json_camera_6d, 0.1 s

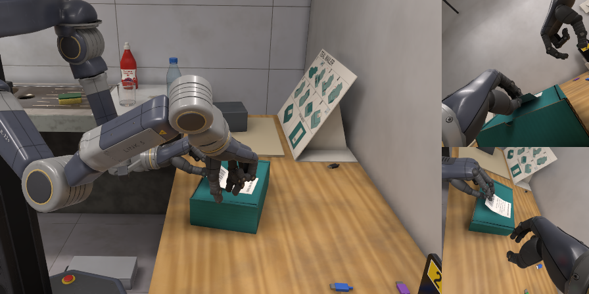R 10 86 786, -1 91 41, 61 -31 73, 27, tips 15 26 124, 24 68 125, 6 67 125, -10 40 66, -22 39 59. L -18 54 963, 85 53 5, -51 79 35, 0, tips 16 -40 124, 25 -48 124, 7 -52 125, -10 -43 56, -22 -42 51. Base. Camera 1335, 1 -92 -40
{"right": {"position": [0.010, 0.086, 0.786], "rotation": [-0.792, -0.258, 0.553, 0.610, -0.314, 0.727], "gripper": 0.027, "thumb": [0.015, 0.026, 0.124], "index": [0.024, 0.068, 0.125], "middle": [0.006, 0.067, 0.125], "ring": [-0.010, 0.040, 0.066], "little": [-0.022, 0.039, 0.059]}, "left": {"position": [-0.018, 0.054, 0.963], "rotation": [-0.148, 0.315, -0.937, -0.512, 0.786, 0.345], "gripper": 0.000, "thumb": [0.016, -0.040, 0.124], "index": [0.025, -0.048, 0.124], "middle": [0.007, -0.052, 0.125], "ring": [-0.010, -0.043, 0.056], "little": [-0.022, -0.042, 0.051]}, "base": [0.000, 0.000, 0.000]}

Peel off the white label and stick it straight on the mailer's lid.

{"right": {"position": [0.009, 0.086, 0.786], "rotation": [-0.792, -0.258, 0.553, 0.610, -0.313, 0.728], "gripper": 0.027, "thumb": [0.015, 0.026, 0.124], "index": [0.023, 0.068, 0.125], "middle": [0.006, 0.068, 0.125], "ring": [-0.010, 0.040, 0.065], "little": [-0.021, 0.039, 0.059]}, "left": {"position": [-0.018, 0.051, 0.961], "rotation": [-0.121, 0.318, -0.940, -0.512, 0.791, 0.334], "gripper": 0.000, "thumb": [0.018, -0.057, 0.117], "index": [0.020, -0.038, 0.119], "middle": [0.006, -0.045, 0.120], "ring": [-0.011, -0.043, 0.056], "little": [-0.022, -0.042, 0.051]}, "base": [0.000, 0.000, 0.000]}
